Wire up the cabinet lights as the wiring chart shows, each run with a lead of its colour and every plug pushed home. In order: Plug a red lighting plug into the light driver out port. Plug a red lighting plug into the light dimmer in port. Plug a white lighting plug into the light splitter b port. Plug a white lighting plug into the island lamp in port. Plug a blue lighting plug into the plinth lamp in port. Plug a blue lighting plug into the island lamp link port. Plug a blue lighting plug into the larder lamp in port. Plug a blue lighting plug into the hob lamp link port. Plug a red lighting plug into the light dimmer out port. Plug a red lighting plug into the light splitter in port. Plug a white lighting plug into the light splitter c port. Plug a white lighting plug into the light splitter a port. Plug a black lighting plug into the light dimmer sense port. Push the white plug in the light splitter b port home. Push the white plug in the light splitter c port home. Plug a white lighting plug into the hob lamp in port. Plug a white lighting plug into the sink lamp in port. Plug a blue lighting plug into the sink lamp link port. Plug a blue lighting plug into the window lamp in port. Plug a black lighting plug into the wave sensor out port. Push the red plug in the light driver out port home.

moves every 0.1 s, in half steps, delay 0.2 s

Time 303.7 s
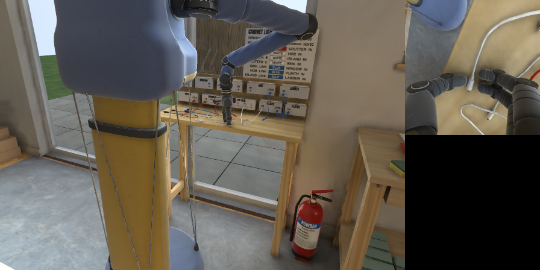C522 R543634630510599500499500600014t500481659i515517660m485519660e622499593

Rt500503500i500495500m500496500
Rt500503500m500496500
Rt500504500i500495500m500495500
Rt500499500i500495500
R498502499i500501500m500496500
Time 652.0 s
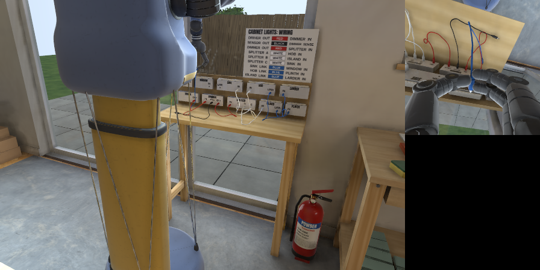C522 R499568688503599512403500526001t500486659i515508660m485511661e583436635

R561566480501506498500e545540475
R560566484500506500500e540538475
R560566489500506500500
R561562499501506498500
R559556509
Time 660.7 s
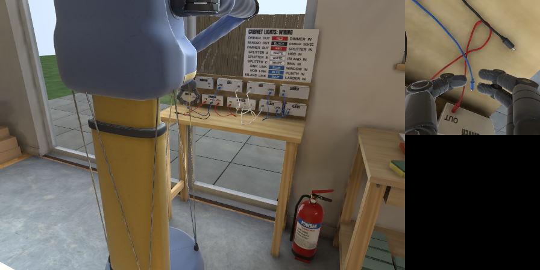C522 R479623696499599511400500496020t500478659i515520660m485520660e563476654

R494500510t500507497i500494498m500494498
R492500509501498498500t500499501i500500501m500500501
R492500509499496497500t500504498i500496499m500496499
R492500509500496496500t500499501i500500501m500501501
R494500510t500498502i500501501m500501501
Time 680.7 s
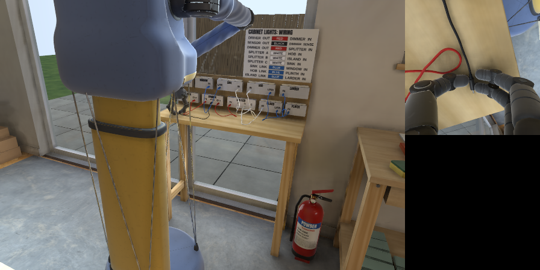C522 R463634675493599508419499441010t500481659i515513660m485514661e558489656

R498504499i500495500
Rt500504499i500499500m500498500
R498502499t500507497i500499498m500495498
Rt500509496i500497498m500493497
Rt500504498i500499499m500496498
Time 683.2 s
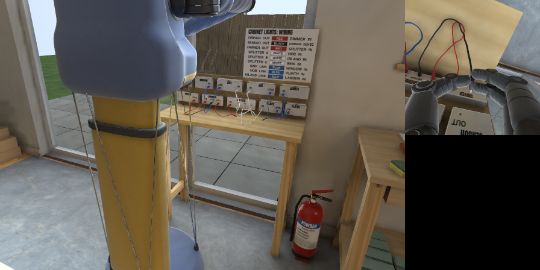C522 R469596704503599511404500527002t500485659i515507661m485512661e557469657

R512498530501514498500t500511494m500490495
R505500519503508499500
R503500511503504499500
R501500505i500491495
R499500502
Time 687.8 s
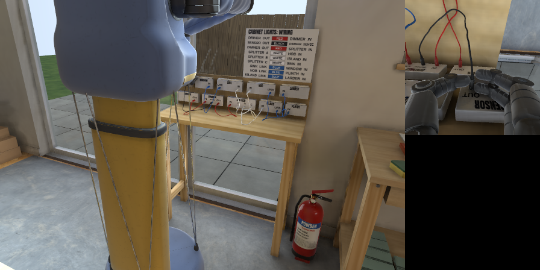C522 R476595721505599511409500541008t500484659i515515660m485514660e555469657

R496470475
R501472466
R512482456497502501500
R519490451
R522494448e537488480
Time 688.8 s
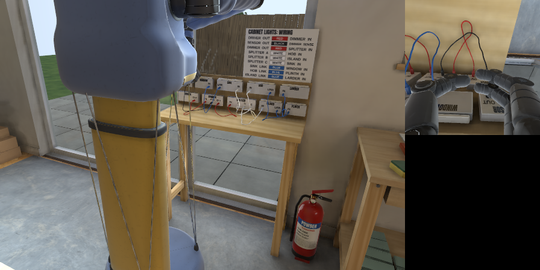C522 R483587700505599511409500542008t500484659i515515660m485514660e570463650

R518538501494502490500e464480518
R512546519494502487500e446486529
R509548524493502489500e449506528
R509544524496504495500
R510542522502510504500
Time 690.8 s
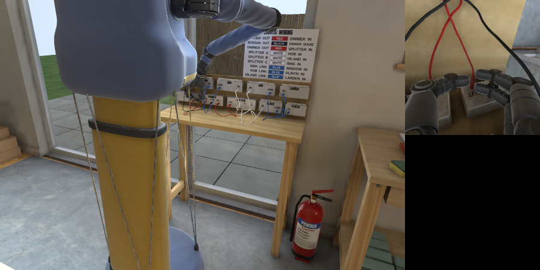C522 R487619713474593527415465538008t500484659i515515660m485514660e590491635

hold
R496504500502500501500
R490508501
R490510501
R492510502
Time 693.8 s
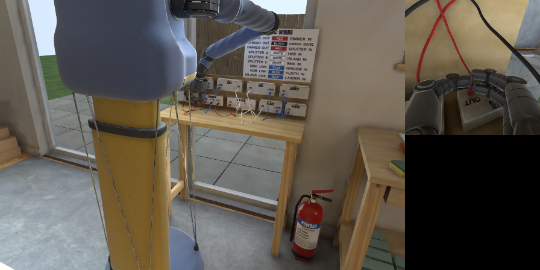C522 R485623714473592528415464537000t500488658i515505659m485511660e588495636

R502500508
R504500509t500505498
R504500509
R506502510m500495498
Rt500504498
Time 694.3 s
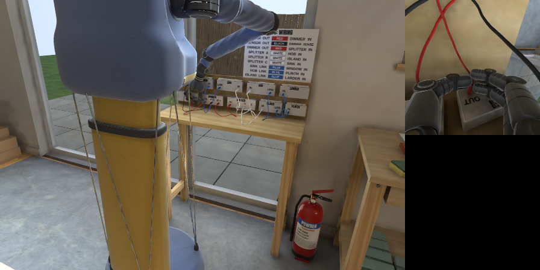C522 R485623715473592528415464537000t500488658i515505659m485511660e588495636

Rt500501499i500499499m500497499
R504500509
hold
Rt500502500i500499500
R501500505t500500501i500502500m500498500
R501500503t500497501i500507501m500501500
R500502500t500496501i500510501m500503501
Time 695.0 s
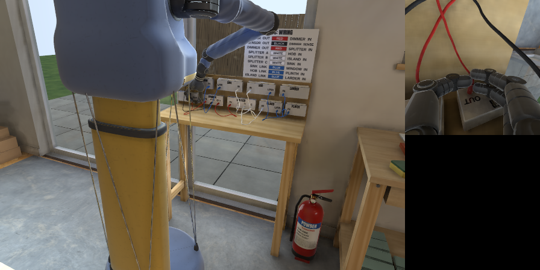C522 R485623715473592528415464537000t500488658i515505660m485512660e588496636

R498502499t500496500i500509500m500504500
R498500496t500497500i500506500
Ri500502500m500501500
R498496496t500500501
R499492495t500501500e503488499
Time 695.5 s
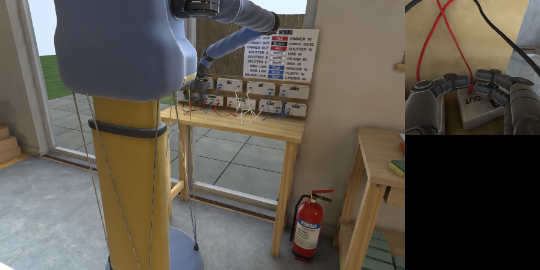C522 R485623715473592528415464538010t500483658i515515660m485515660e588496636

R502488492t500501500
R503484490498502499500
R510476487496510495500
R518468485493522489500
R524460484486534485500
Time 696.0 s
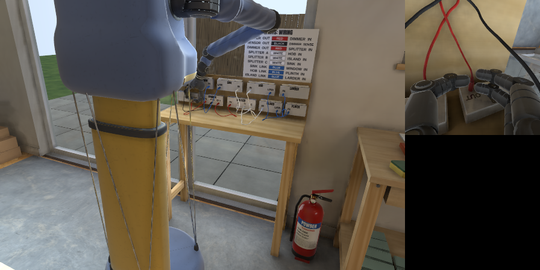C522 R487618712477593528416466543009t500484659i515515660m485515660e590492635

R522456483480538479500e455448541
R513456482477518472500e435434555
R500456477475490467500e412428567
R489452471474472461500e391422571
R481446466477468461500
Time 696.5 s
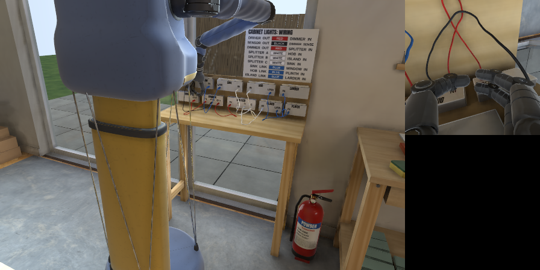C522 R492607707500599513417493556009t500484659i515515660m485515660e578478645

R480444467486478476500
R484446468495488492500
R489444468500494504500
R486442469502498508500
R484440468504500509500e529462478
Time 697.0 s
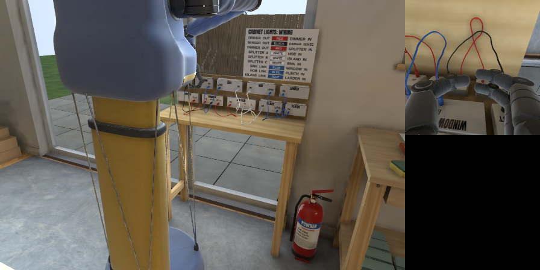C522 R488592698510599508410505543009t500484659i515515660m485515660e567464651

R482442464502498508500
R481444461501498505500
R479446460e500440488
R480448458e483420493
R480448458e486434492
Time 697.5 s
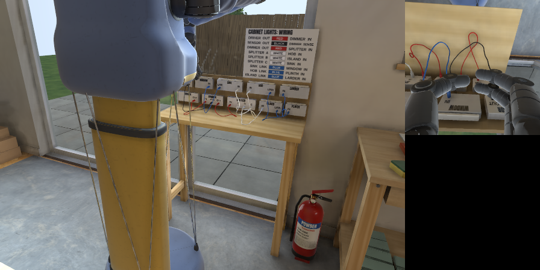C522 R484578689504599511409499542009t500484659i515515660m485515660e573453646

R481450457e497454489
R483450458497498501500
R482450459e491448488
R481456461e479422485
R484466472e479438488
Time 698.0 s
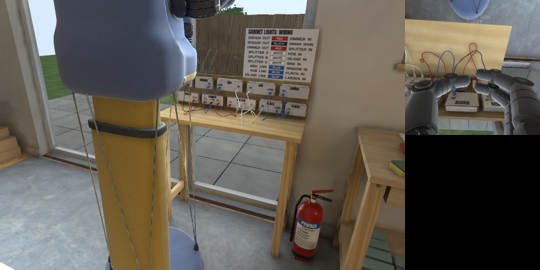C522 R479563677504599510409499542009t500484659i515515660m485515660e571437643

R488478481
R494490490
hold
hold
hold
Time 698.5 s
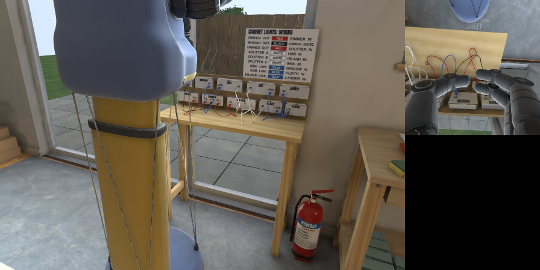C522 R477558674504599510409500542009t500484659i515515660m485515660e568429641

hold
Rt500499500i500501500m500501500
Rt500491500i500509500m500509500
Rt500484501i500516500m500516500
Ri500514500m500514500
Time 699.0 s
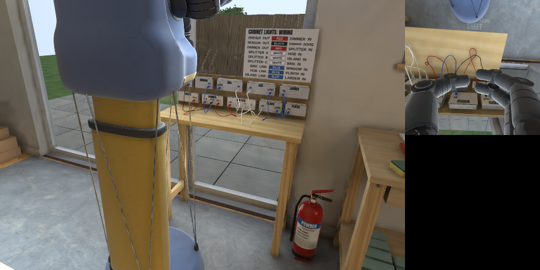C522 R477559674504599510409500542017t500479659i515519660m485519660e568429641

hold
hold
hold
Rt500500499
hold
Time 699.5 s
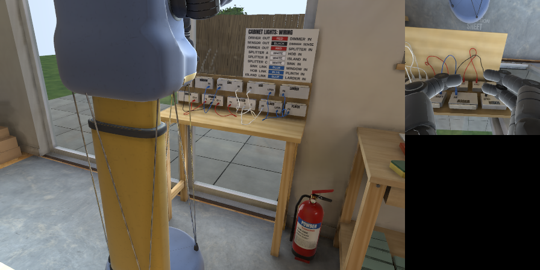C522 R477559674504599510409500542040t500468659i515530660m485530660e568429641

hold
hold
hold
hold
hold
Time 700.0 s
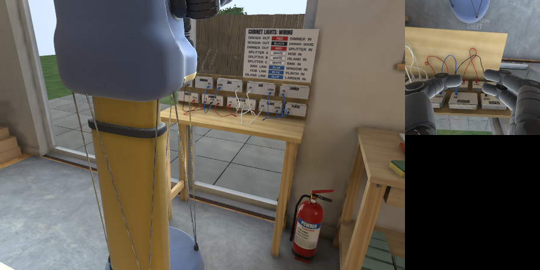C522 R477559674504599510409500542040t500468658i515530660m485530660e568429641

hold
hold
hold
hold
hold
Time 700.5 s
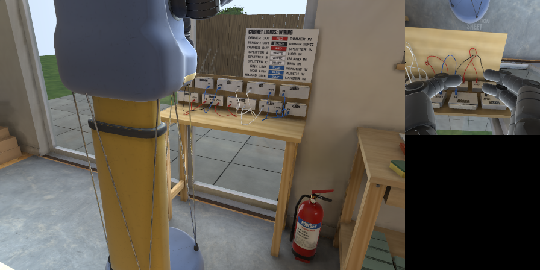C522 R477559674504599510409500542040t500468658i515530660m485530660e568429641

done
